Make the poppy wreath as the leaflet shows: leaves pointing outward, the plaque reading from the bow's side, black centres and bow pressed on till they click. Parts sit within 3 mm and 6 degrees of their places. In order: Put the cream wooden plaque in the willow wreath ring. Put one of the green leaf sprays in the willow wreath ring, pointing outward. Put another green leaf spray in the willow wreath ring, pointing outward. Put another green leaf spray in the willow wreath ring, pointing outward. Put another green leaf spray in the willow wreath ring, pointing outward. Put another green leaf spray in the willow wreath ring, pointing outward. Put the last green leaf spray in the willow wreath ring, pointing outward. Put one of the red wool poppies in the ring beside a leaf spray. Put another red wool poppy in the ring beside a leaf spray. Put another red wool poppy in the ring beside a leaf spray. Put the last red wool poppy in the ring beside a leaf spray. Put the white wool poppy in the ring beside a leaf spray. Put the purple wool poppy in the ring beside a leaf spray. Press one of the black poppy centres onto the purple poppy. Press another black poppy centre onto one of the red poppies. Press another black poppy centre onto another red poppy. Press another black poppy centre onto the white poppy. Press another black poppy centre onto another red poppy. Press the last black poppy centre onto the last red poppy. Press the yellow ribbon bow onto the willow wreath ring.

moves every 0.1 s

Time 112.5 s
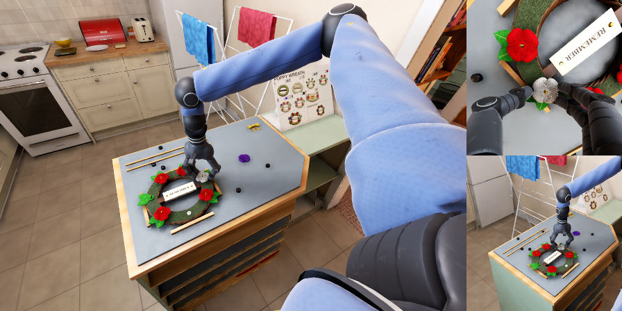C542 R469657387501600500403501523045t500466677i515534678m485533678e568530396

Ri500491498m500493499
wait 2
R499499498t500507498i500494498m500495499
R499498498t500502500i500498500m500498500
Rt500499500i500501500m500501500
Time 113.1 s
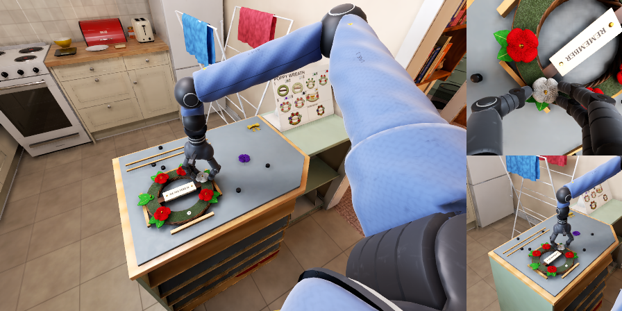C542 R468657387501600500403501523045t500466677i515534678m485534678e568530396

R500497499t500498500i500502500m500502500
R500492499t500497500i500504500m500504500
R501488500500498500500t500495500i500505500m500505500
R510486507500492500500t500491500i500507500m500508500
